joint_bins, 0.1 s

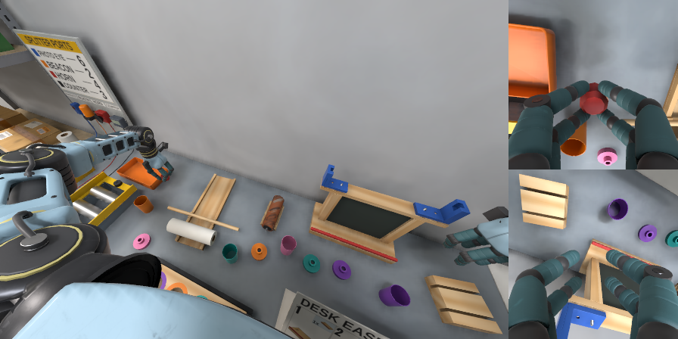R joints 102 80 -102 109 -88 88 96, 428 -380 264, 1 0 -100, -39 92 0, 29, tips 18 -23 131, 19 22 131, -19 22 131, -19 -22 131. L joints 63 76 -86 62 -85 67 -99, 421 596 104, 0 0 -100, 10 -100 0, 9, tips 19 13 130, 19 -12 130, -19 -11 130, -19 12 130. Torso joints 752. Base. Head 23 48. Camera 125 31 691, 62 26 -74, 39 -92 0

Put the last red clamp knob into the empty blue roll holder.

128 128 128 128 128 128 128 66 128 128 128 128 128 128 128 128 128 128 128 128 128 128 128 128 128 128 128 0 128 128 128 128 128 128 128 128 128 128 128 128 128 128 128 128 128 128
